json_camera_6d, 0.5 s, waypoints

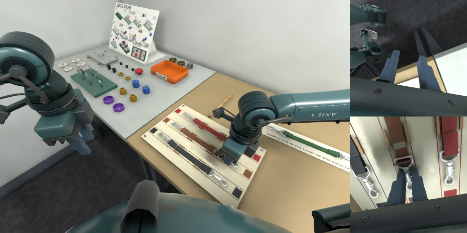R 168 131 463, 0 70 72, 67 -53 52, 11. L -216 64 365, 0 70 71, -19 -70 69, 32. Base. Camera 446, 0 -70 -71
{"right": {"position": [0.168, 0.131, 0.463], "rotation": [-0.744, -0.478, 0.467, 0.668, -0.532, 0.520], "gripper": 0.011}, "left": {"position": [-0.216, 0.064, 0.365], "rotation": [-0.982, 0.132, -0.132, -0.187, -0.701, 0.689], "gripper": 0.032}, "base": [0.000, 0.000, 0.000]}

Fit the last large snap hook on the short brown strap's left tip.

{"right": {"position": [0.169, 0.133, 0.465], "rotation": [-0.745, -0.476, 0.467, 0.667, -0.533, 0.520], "gripper": 0.032}, "left": {"position": [-0.216, 0.064, 0.365], "rotation": [-0.982, 0.130, -0.133, -0.186, -0.700, 0.689], "gripper": 0.032}, "base": [0.000, 0.000, 0.000]}
